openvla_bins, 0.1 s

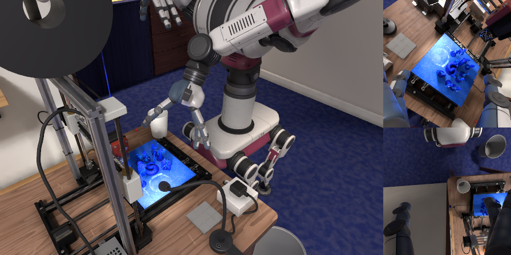R -123 -361 880, 0 80 60, 66 45 -60, 126, tips 0 -76 145, 23 101 131, 0 74 147, -23 101 131. L -54 15 710, -38 91 16, -92 -39 2, 126, tips 0 76 145, 23 -102 130, 0 -74 147, -23 -102 130. Camera 1395, 0 -80 -60

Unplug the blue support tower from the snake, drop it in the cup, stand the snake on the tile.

128 132 127 125 122 127 255 128 131 128 128 128 128 128 125 128 128 128 128 127 128 128 128 128 126 255 128 124 128 128 128 128 128 132 128 128 128 128
